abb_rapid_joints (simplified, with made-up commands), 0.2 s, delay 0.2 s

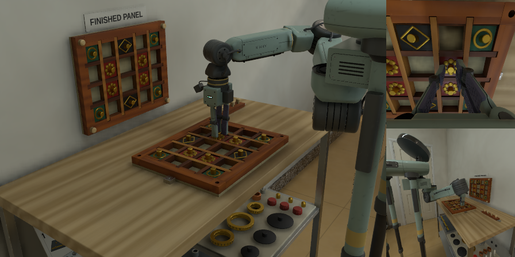R joints 68 108 -80 129 -70 87 62, 588 -5 49, 1 -1 -100, 0 -100 1, 23. Torso joints 618. Base. Camera -95 995 548, 57 -73 -38, -79 -61 -3
MoveAbsJ [68.2,108.2,-79.7,128.6,-70.1,86.7,61.6], v10, fine, tool0;
g_MoveTo 23.5;
Set_torso [618.0];
Set_base [0.0,0.0,0.0];

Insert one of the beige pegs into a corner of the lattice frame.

MoveAbsJ [69.4,109.0,-77.1,126.6,-67.9,88.7,59.2], v100, fine, tool0;
Set_base [-0.3,0.0,0.0];
